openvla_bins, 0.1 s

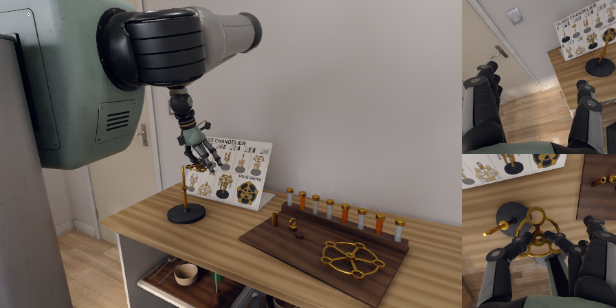R -115 34 1017, 22 88 41, 77 10 -63, 18, tips 0 -20 144, 23 78 145, 0 16 146, -23 78 145. L -609 -122 1004, 50 15 85, 67 56 -49, 126, tips 0 76 145, 23 -74 147, 0 -74 147, -23 -74 147. Base. Camera 1345, -3 -96 -26

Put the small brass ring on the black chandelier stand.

113 120 135 128 123 127 6 128 128 128 128 128 128 128 128 128 128 128 128 128 128 128 128 128 128 255 128 128 128 128 128 128 128 128 128 128 128 128 128 128 128
